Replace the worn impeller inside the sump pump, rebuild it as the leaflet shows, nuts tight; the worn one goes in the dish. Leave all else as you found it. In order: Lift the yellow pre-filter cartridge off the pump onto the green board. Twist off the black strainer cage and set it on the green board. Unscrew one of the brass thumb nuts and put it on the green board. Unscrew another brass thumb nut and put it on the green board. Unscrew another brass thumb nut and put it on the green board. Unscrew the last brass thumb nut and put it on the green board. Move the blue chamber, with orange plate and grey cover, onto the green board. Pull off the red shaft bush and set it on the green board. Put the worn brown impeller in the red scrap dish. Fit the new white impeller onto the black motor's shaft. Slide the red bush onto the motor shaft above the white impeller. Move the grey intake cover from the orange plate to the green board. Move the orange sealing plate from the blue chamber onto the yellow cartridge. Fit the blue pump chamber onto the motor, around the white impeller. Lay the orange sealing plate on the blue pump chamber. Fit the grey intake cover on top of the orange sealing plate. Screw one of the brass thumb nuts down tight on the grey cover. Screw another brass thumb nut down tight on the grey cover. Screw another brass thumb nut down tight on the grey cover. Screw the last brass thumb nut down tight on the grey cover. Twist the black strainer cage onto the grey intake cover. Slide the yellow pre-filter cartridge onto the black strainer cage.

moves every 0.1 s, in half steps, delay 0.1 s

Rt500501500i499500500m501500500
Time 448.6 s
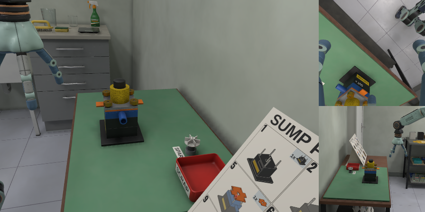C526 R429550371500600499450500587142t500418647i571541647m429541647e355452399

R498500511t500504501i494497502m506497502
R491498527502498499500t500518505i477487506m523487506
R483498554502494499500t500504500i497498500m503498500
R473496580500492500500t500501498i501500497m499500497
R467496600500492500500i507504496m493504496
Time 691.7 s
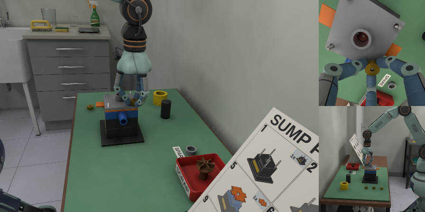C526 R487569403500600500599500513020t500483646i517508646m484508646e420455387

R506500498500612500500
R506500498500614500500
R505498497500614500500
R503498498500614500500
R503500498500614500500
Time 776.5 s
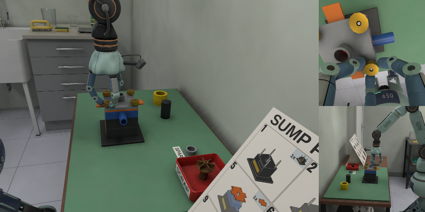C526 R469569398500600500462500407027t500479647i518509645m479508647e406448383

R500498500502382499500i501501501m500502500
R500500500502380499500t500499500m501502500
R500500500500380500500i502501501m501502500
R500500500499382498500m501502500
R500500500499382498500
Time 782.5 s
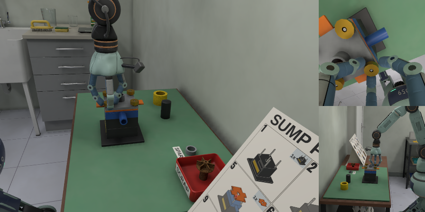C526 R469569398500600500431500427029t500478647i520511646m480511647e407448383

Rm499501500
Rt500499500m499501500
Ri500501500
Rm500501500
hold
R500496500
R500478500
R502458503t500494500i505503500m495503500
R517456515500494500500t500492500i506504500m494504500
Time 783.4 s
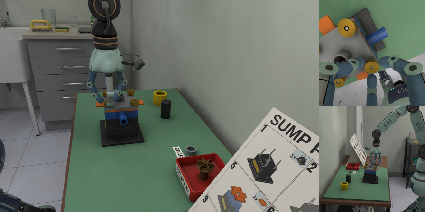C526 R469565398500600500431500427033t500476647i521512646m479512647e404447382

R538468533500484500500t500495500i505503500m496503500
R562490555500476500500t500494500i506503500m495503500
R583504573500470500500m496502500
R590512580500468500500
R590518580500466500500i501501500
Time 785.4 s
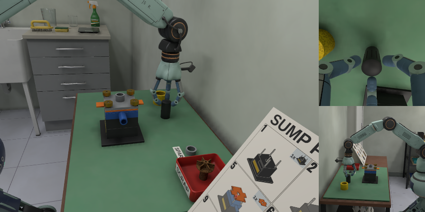C526 R514585438500600500488500401041t500471646i525514646m475514646e444482405

Rt500504500i497498500m504498500
R500500500t500504500i496498500m504498500
Rt500505500i496498500m504498500
Rt500499500i496498500m500499500
Rt500506498i493496497m508495497
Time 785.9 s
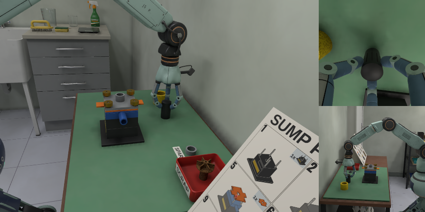C526 R514587438500600500488500401034t500476647i522513647m479513647e445483406

Rt500518492i479487488m523487487
Rt500528485i469482478m533481476
Rt500522489i475485484m527485483
R500494500m525485484
R499484498
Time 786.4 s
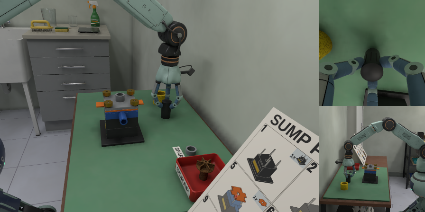C526 R514587438500600500488500401029t500477646i521511645m482512645e445483406

R491464494500494500500i474487485m524484485
R479444485498484501500
R460422471500476500500
R443412460500470500500
R433410453500468500500t500522489i472486483m526482483
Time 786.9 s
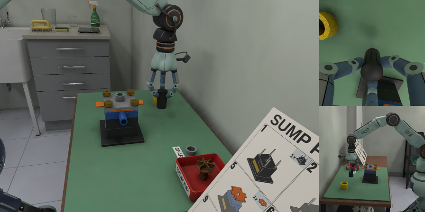C526 R507573433500600500502500400029t500477646i520511645m482512646e439474402

R429412449498466501500t500525486i469484479m529480479
R425416446498466501500t500528484i466482476m532479476
R422424443498468501500t500529483i465481474m533478474
R419440441499468503500
R420458442499468503500
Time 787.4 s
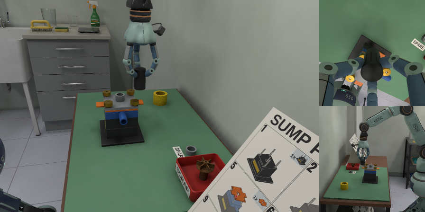C526 R487551419501600500532500405029t500478645i520511645m482512645e417453390

R435488454498472501500
R456514469498480501500
R480520484499490503500t500526486i467483478m531479477
R497512495t500523488i470485481m528481481
R500506500t500520491i474487485m524483485
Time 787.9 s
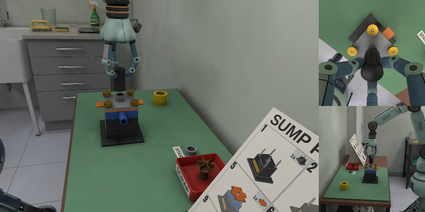C526 R475550410500600500549500413029t500478645i520511645m481512645e403447384

Rt500520490
Rm524483484
hold
hold
R502508499
R502516499
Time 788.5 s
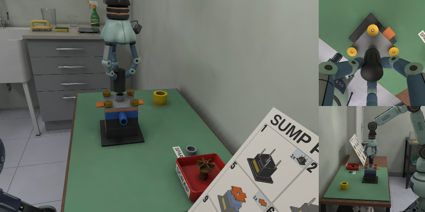C526 R475551410500600500549500413029t500477646i520512645m481511646e404447384

R500516500
R500514500
R500514500
R500512500
R500508500
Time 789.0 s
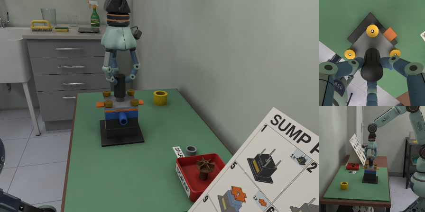C526 R475556410499600500549500413029t500477646i520512645m481511646e406448385

hold
hold
hold
R500510500
R500520500
R500520500
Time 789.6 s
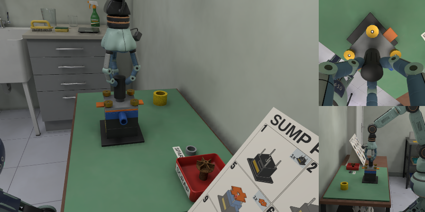C526 R475557410500600500549500413029t500477646i520512645m481511646e406448385

R500516500
R500516500t500522489i473485483m526482482
R500522500500498500500t500525487i470483480m529480479
R500526500t500527485i467481477m533480476
R499530498t500529484i466480475m535480474
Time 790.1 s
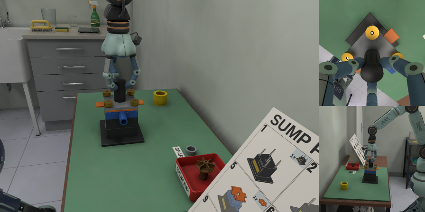C526 R475560410500600500549500413029t500478645i519511645m481511645e408449385

R499530498
R499528498t500528484
hold
R500528500498500501500
hold
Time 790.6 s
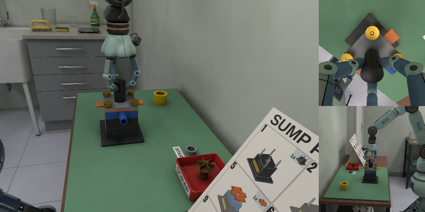C526 R475560410501600501549500413028t500478645i520511644m482511644e408449386

hold
R500516500
R499506498
R500500500
R500496500
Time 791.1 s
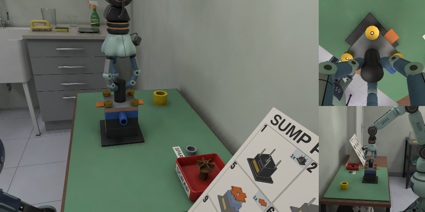C526 R475560410500600500549500413028t500478645i520511645m482511645e408449385

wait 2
Rt500522489i473485483m527484482
Rt500508497i490494496m510494496
Rt500499500i501500500m499500500
R500500500t500497500i502501500m498501500
Rt500496500i503502500m496502500
Rt500494500i505504500m493503500
